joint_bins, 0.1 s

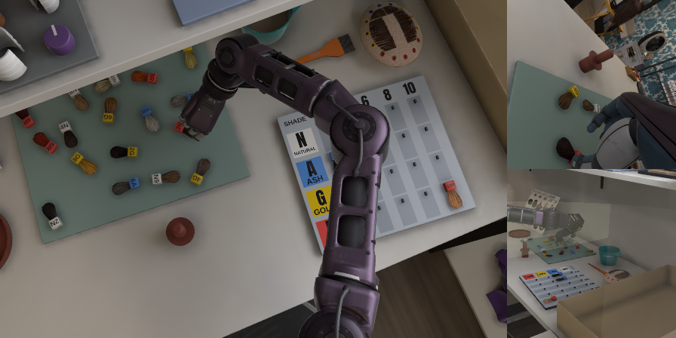R joints 81 47 -95 69 131 -72 -120, 527 -192 73, 26 19 -95, -57 82 0, 19, tips 13 17 105, 13 62 106, 5 36 62, -8 34 55, -18 33 50. Torso joints 598. Base. Camera 177 -104 1130, 20 -12 -97, -52 -85 0

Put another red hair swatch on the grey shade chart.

125 117 129 112 129 125 121 60 128 128 128 128 128 128 128 128 128 128 128 128 128 128 128 129 128 128 128
